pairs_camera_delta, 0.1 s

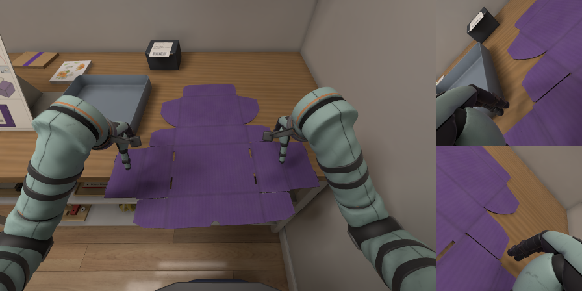R 161 -3 500, -1 66 75, 8 -75 66, 81, tips 13 -11 103, 18 85 105, 4 89 106. L -227 13 488, 1 66 75, 18 74 -65, 81, tips 13 11 103, 18 -89 104, 3 -89 106. Base. Head 0 40. Camera 1280, 0 -60 -80

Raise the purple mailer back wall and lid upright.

R: position x=+1 y=+0 z=+1 thumb thumb_x=+0 thumb_y=+0 thumb_z=+0 index index_x=+0 index_y=+4 index_z=-1 middle middle_x=+0 middle_y=+0 middle_z=+0 | L: position x=+0 y=+0 z=+1 thumb thumb_x=+0 thumb_y=+0 thumb_z=+0 index index_x=+0 index_y=+0 index_z=+0 middle middle_x=+0 middle_y=+0 middle_z=+0 | base forward=-26 left=+2 turn_left=+0.2
